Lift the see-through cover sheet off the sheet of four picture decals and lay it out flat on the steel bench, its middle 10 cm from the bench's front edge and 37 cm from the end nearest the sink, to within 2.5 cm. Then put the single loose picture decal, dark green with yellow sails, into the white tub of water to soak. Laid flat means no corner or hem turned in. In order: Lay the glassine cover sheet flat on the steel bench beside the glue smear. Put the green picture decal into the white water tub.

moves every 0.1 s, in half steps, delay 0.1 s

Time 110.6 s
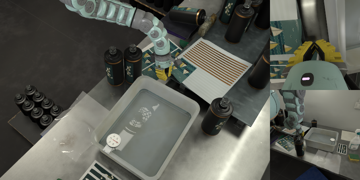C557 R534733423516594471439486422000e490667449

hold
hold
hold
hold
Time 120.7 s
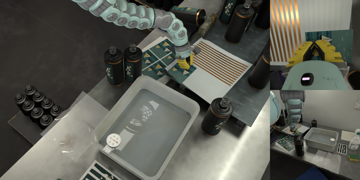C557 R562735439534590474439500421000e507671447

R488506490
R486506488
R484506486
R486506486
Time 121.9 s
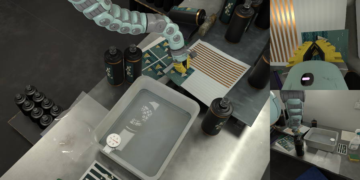C557 R557735434534590474439500421000e501675445

R498506502
R500506506
R504506508
R506506512
R510504516
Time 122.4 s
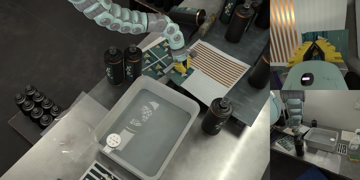C557 R558736434533590473439499421000e502674445

R512504518
R516502522
R518500524
R512500516
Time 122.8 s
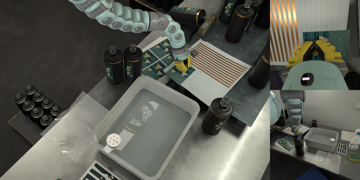C557 R560735438533591474439500421000e505672446

hold
hold
hold
hold
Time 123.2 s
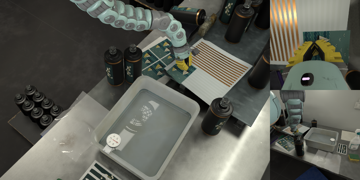C557 R560735438533591474439500421000e505672447

hold
R500482498500500500540
R498464494502500498540
R494464480508500496540
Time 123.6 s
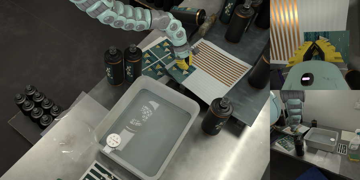C557 R560732438534591475439501421000e503672447

R492476464514500494540e474504480
R488488452518498492540e474504474
R488494450520498492540
R486498450520500492539
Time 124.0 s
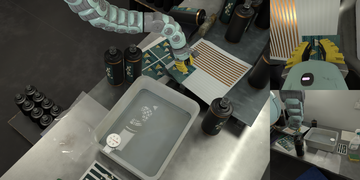C557 R558728430539591486440513421030e498673442

R488498450520500490500e482502468
R488498450520498490500e486498466
R488504454520498490500e490500464
R492512462516500492500e492502466
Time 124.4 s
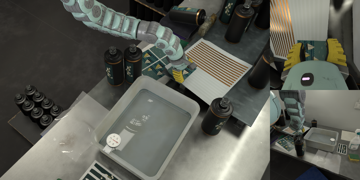C557 R556728420544590499441528424061e495674435

R494522472512500494500e496504470
R496530486e500504476
R496530494e502502484
R498520502
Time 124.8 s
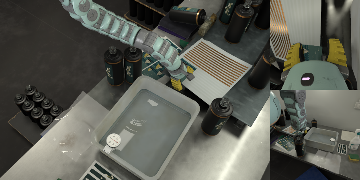C557 R555733417547588504442534426061e495674429

R498508500
hold
hold
hold
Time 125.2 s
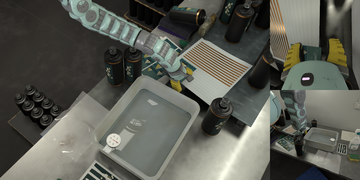C557 R555734417547588504442534426061e495674429

R500506506
R500510512
R498512514
R500510514
R502508512
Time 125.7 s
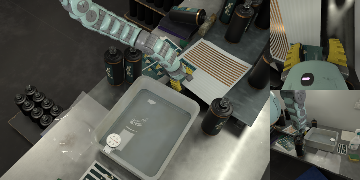C557 R555736419547588504442534426061e495675430

R504504512e506490498
R506500510
R508498508
R504500506
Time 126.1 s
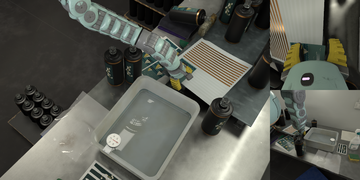C557 R556737421547588504442534426061e496673430

hold
hold
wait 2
R502498502
R502496504
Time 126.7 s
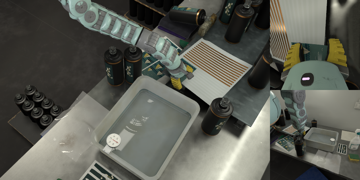C557 R556737422547588504442534426061e496673430

R504496504
R502498504
hold
hold
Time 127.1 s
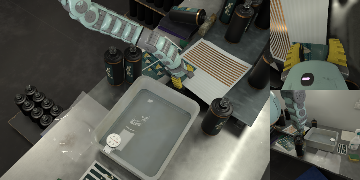C557 R557736423547588504442534426062e496673431

hold
hold
hold
R500500500502500500500e504494492
R494500498506500504500e504488484
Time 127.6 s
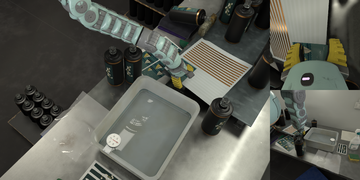C557 R557736423547588504442534426062e497673430

R488500492508500510500
R484500488510502514500
R484498488512502514500
R486498488512502512500
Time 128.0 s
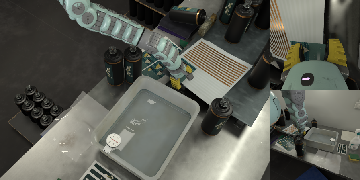C557 R555736421541591509439535428061e498670426

R486500490510500512500
R492500492506500508500
hold
hold
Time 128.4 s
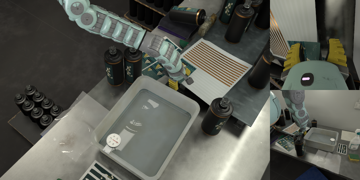C557 R552736419534593515437534431061e499669421

hold
R492500496500500500460
R482502492500502500500
R484504494
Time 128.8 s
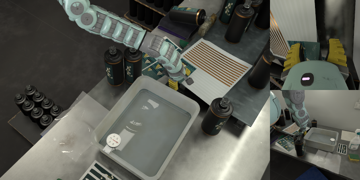C557 R551736419534593515437534431061e498670423

hold
R500502498
hold
hold
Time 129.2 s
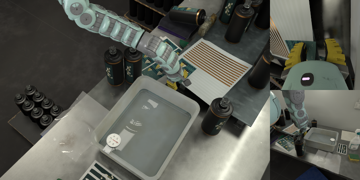C557 R550737418534593514436534431038e497670424

hold
hold
hold
hold
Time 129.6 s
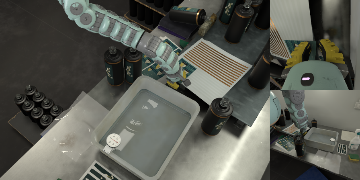C557 R550737418534593514436534431023e497670424

hold
R502500502500500500477
R504502504
hold
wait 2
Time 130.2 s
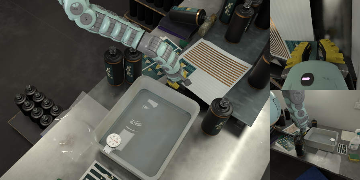C557 R550737419534593514436534431022e497670423

hold
hold
hold
hold
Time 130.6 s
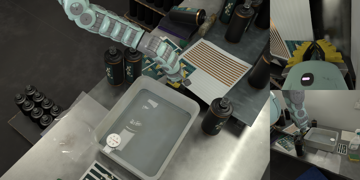C557 R550737419534593514436534431002e497670423

hold
hold
hold
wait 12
R502498502
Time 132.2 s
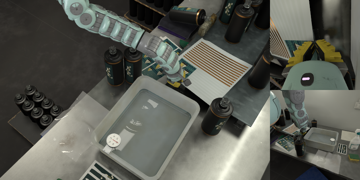C557 R550737419534593514436534431001e497670423

R502494502
R502488502
R502482502
R500482500
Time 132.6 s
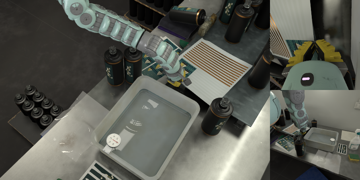C557 R551735419535593515436535431000e497669425

R500484502
R500490502
hold
hold
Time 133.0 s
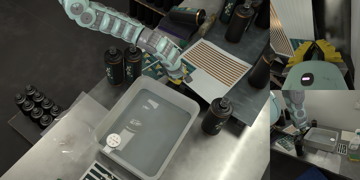C557 R551732419535593514436534431000e498668427

hold
hold
hold
hold
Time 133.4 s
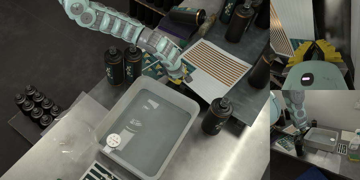C557 R551732419535593514436534431000e498668427

hold
hold
hold
hold
hold
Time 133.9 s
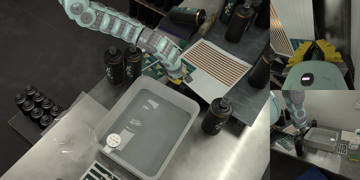C557 R551732419535593514436534431000e498668427

hold
hold
hold
hold
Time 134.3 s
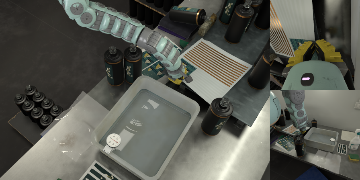C557 R551732419535593514436534431000e498668427

R496508496
R494516492
R492520490
R490518488
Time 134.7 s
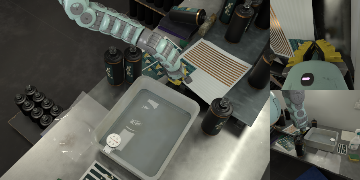C557 R551734419535593515436535431000e497669425

hold
hold
R494502490
hold
